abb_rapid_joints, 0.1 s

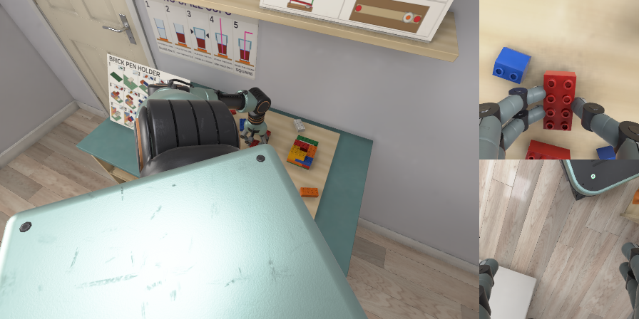R joints -27 19 100 17 -72 -67, 249 -332 743, 0 0 -100, 34 94 0, 126, tips 0 -75 146, 12 74 147, -12 74 147. L joints -17 59 77 64 -66 -51, 325 600 849, 0 0 -100, -78 62 -1, 25, tips 0 21 145, 12 -21 146, -12 -21 147. Torso joints 837. Base. Head 71 55. Camera 75 69 1588, 19 53 -82, 94 -33 0
T_ROB_R: MoveAbsJ [-27.3,18.6,99.6,17.4,-72.0,-66.7], vmax, fine, tool0;
T_ROB_R: g_MoveTo 126.1;
T_ROB_R: Set_thumb [0.0,-74.9,145.6];
T_ROB_R: Set_index [11.5,73.7,146.7];
T_ROB_R: Set_middle [-11.5,73.7,146.7];
T_ROB_L: MoveAbsJ [-17.0,59.3,76.8,63.9,-66.5,-50.9], vmax, fine, tool0;
T_ROB_L: g_MoveTo 24.9;
T_ROB_L: Set_thumb [0.0,20.7,144.7];
T_ROB_L: Set_index [11.5,-21.3,146.4];
T_ROB_L: Set_middle [-11.5,-21.3,146.6];
Set_torso [837.4];
Set_base [0.0,0.0,0.0];
Set_head [70.8,55.5];

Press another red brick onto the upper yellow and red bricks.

T_ROB_R: MoveAbsJ [-27.2,18.6,99.5,17.4,-72.0,-66.7], vmax, fine, tool0;
T_ROB_R: Set_index [11.5,73.6,146.8];
T_ROB_R: Set_middle [-11.5,73.6,146.8];
T_ROB_L: MoveAbsJ [-15.4,61.3,79.9,64.5,-69.8,-48.4], vmax, fine, tool0;
T_ROB_L: g_MoveTo 10.3;
T_ROB_L: Set_thumb [0.0,-10.9,127.8];
T_ROB_L: Set_index [11.5,4.1,135.9];
T_ROB_L: Set_middle [-11.5,5.2,135.2];
